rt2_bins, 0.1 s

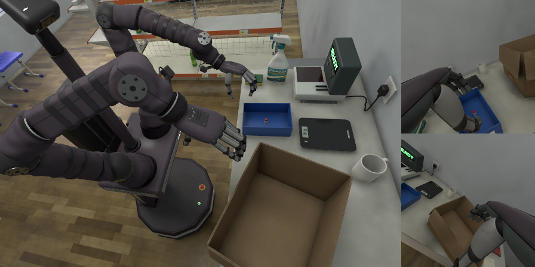R 461 -200 429, 0 0 -100, 100 0 0, 114, tips 15 -24 137, 21 109 141, 4 109 141, -13 110 136, -28 111 118. L 503 183 219, 29 -33 -90, -95 2 -31, 60, tips 15 -5 140, 21 -80 141, 4 -80 141, -12 -81 136, -27 -84 121. Camera 560 -471 882, -24 54 -81, 97 19 -16

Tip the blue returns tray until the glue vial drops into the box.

0 127 127 128 128 128 128 0 128 128 128 128 128 128 128 128 128 128 128 128 128 128 128 129 128 118 125 125 128 119 128 128 128 128 128 128 128 128 128 128 128 128 128 128 128
